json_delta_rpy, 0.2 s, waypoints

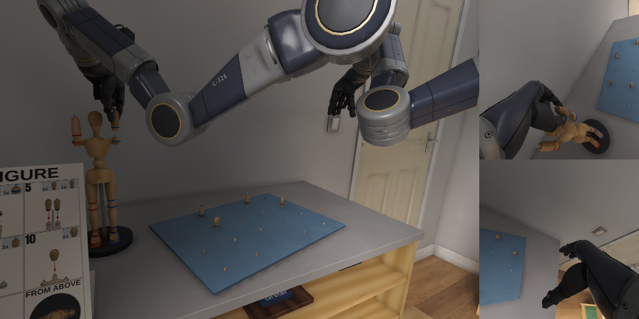R 507 -64 369, 0 0 -100, 100 0 0, 96, tips 15 -12 123, 21 106 124, 4 106 125, -13 107 122, -28 104 102. L 458 593 344, 3 -1 -100, -97 23 -3, 4, tips 15 -34 124, 15 -61 125, 7 -44 64, -10 -43 56, -22 -42 52. Base. Camera -250 414 394, 95 -20 -22, -19 -98 4

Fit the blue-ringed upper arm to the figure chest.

{"right": {"position": {"x": -0.1, "y": 0.3, "z": 0.0}}, "left": {"position": {"x": -1.4, "y": 0.7, "z": -7.4}, "rotation": {"roll": -0.2, "pitch": -0.9, "yaw": 0.0}, "grip": 0.00, "thumb": {"thumb_x": 1.2, "thumb_y": -11.2, "thumb_z": -3.0}, "index": {"index_x": 2.0, "index_y": 10.9, "index_z": -3.2}, "middle": {"middle_x": 0.0, "middle_y": -1.0, "middle_z": -0.7}, "ring": {"ring_x": -0.1, "ring_y": 0.1, "ring_z": 0.3}, "little": {"little_x": 0.4, "little_y": 0.5, "little_z": 0.2}}, "base": {"forward": 0.1, "left": 0.1, "turn_left": 0.0}}
